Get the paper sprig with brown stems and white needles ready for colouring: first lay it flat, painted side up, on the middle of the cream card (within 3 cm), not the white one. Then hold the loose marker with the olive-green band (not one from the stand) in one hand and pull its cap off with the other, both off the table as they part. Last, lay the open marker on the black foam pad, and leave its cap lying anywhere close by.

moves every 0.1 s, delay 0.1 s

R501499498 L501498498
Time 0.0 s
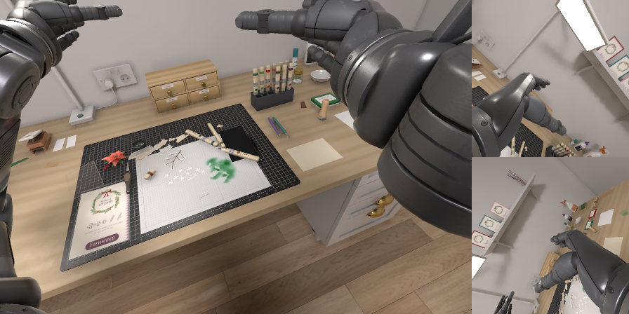C546 R513518321430496571570513570096t515488623i521606624m504606625r487607622l472604602e603530255 L440517357552505585585505448096t515512623i521394624m504394625r487393622l472396602e386576292

R501500499 L501499499
R501505500e499515507 L501504500e510515508
R501513501e499532515 L502513501e520532518
R502522502499500501500e499543520 L503522502499500500500e525542523
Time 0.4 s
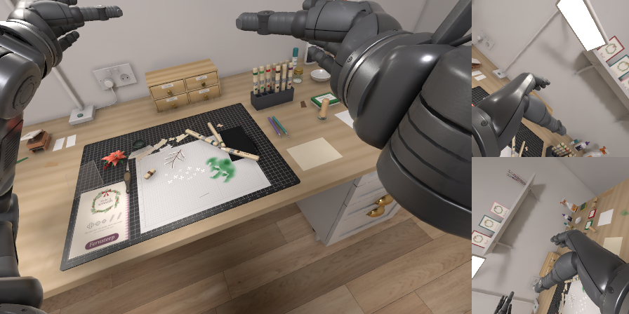C546 R513520321429497571570513570096t515488623i521606624m504606625r487607622l472604602e604531256 L440519357552505585585505448096t515512623i521394624m504394625r487393622l472396602e387577294

R502527502e498545520 L502527503e526545522
R501527501e498542519 L501526501500500501500e524544519
R501523499500500500500e498535517 L501523499e518536517
R500521498e498532517 L501521498500500500500e515532517
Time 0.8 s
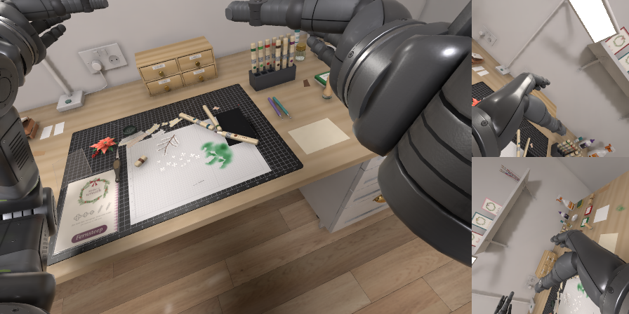C548 R512516317430497571570514570096t515488623i521606624m504606625r487607622l472604602e601533258 L439515353552506585585505447096t515512623i521394624m504394625r487393622l472396602e395579297

R500520498e498530516 L501520498e513528517
R501519499e498528516 L501519498e512526517
R502522501500500501500e499529516 L500518498e510524518
R504532508498500501500e501537516 L500518498e511524519
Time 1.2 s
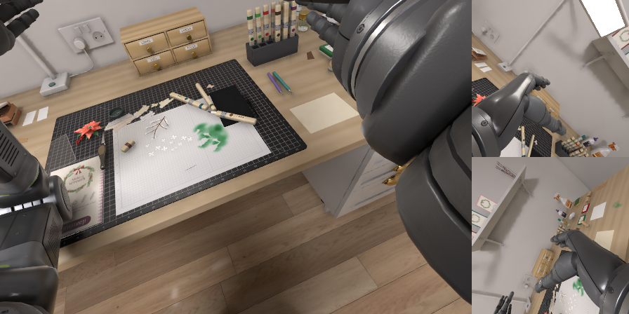C552 R508514310429497570569514571096t515488623i521606624m504606625r487607622l472604602e597537259 L434514345551507586586505449096t515512623i521394624m504394625r487393622l472396602e397582295

R501508503498500500500e503507499 L498499497
hold
L503501501
hold
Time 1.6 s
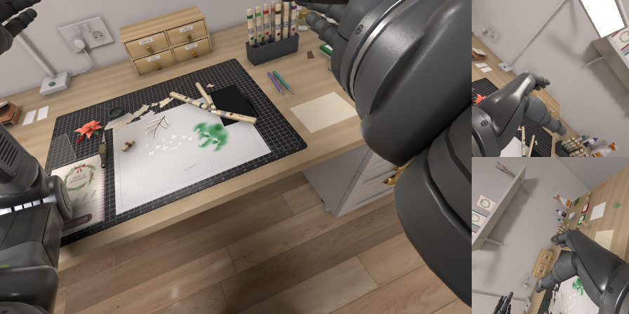C552 R508514310428497570569514571096t515488623i521606624m504606625r487607622l472604602e597537260 L433513345551506586586505449096t515512623i521394624m504394625r487393622l472396602e397582295

L500499499
R500499498
hold
Li498500500m500512501r500507501l500501500
Li496500500m500543488r500533498l502518507
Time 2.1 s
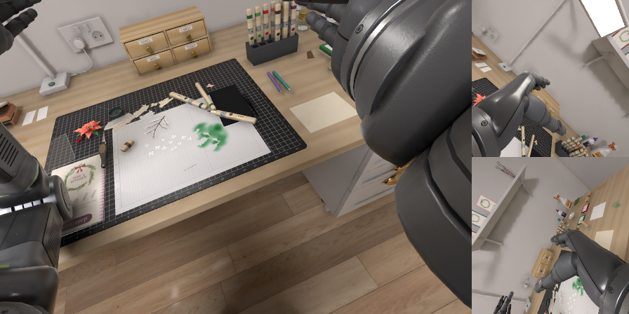C552 R508514310429498570569514571096t515488623i521606624m504606625r487607622l472604602e597537259 L433513345551506586586505449096t515512623i521394624m504394625r487393622l472396602e397582295

Li495500500m501558464r502561474l505549500
Lm502544455r502555453l507562474
Li498500500m502520466r504530452l505543455
Lm501505485r502507473l503515461
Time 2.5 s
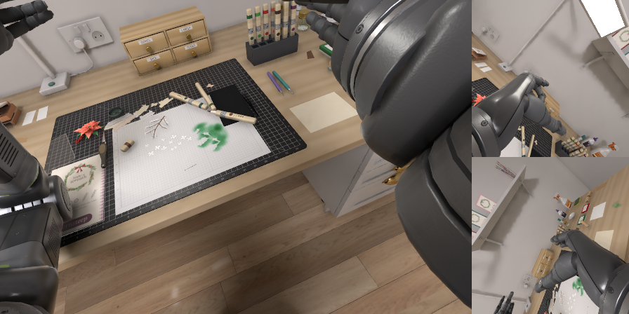C552 R508514310429498570569514571096t515488623i521606624m504606625r487607622l472604602e597537259 L433513345551506586586505449072t515512623i516396624m505454586r490458587l477456591e397582295

Lm501502493l501500480
Lm500500495r500500494
Rt520489495i500505498m500515496r498516494l497507495 Ll501500497
Rt519482491m500519494r497518492l496505497
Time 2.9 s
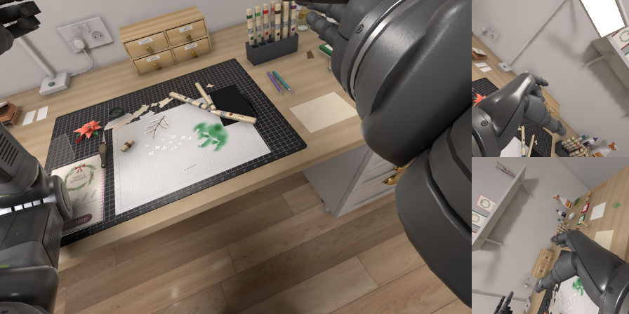C552 R508514310429498570569514571096t516488623i521606624m504607625r487607622l472605602e597537259 L433513345551506586586505449072t515512623i515395624m506457575r490460568l479461561e397582295

Rt519482489m501519493r497518491l495505497 Ll500500499
Rt518489490m501518491r497517489l496505496
Rt515495494m500516491r498516488l497505496
Rt513499496m500513493r498515487l498505496
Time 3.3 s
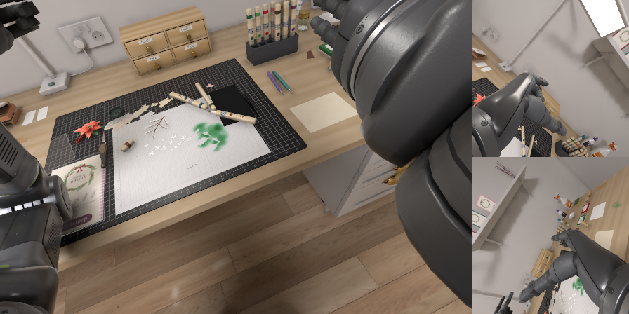C552 R508514310429498570569514571096t543468611i521610622m505633616r484633609l467610598e597537259 L433513345551506586586505449072t515512623i515395624m506456574r490460566l479461560e396582295

Rt515499494m500509495r499509491l498505496
Rt517498491m500507496l498505495
Rt519500490m500506496r500502498l498505495
Rt519500488m500506495l498505495
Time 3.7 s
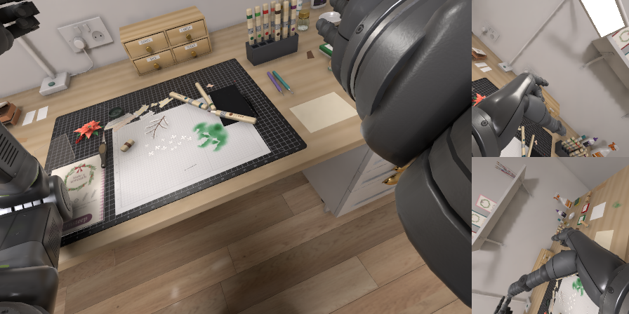C552 R508514310429498570569514571096t563471606i521610622m504645609r482644598l465615594e597537259 L433513345551506586586505449072t515512623i515395624m506456574r490460566l479461560e396582295

Rt518502488m500506495
Rt517502487m500505496l498504495
Rt516503485m500503497l499504495
Rt515503484l499504495
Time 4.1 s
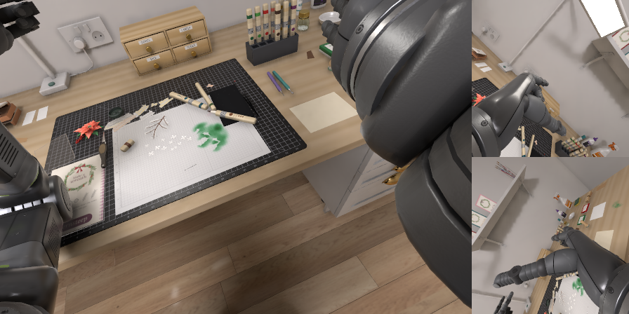C552 R508514310429498570569514571096t587477592i521610622m504653603r482645597l463620590e597537259 L433513345551506586586505449072t515512623i515395624m506456574r490460566l479461560e396582295

Rt513503484
R501498498t510504488l498504495
Rt509505489
R501498498t508505489l499502497
